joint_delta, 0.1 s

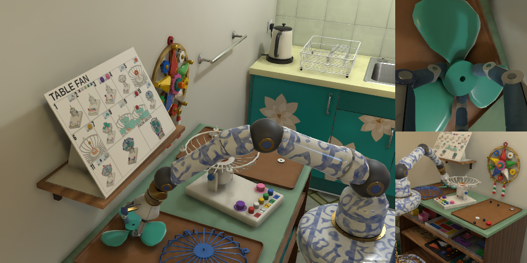R joints -24 61 -5 67 -12 25 89, 733 216 44, 48 2 -88, 48 -85 24, 44, tips 0 -32 146, 24 14 145, -26 17 146. Torso joints 543. Base. Camera 97 1158 1007, 35 -81 -47, -91 -41 2

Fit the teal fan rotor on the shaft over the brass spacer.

R497495498507499497502485t500513496i490495496m514486494 B500500500
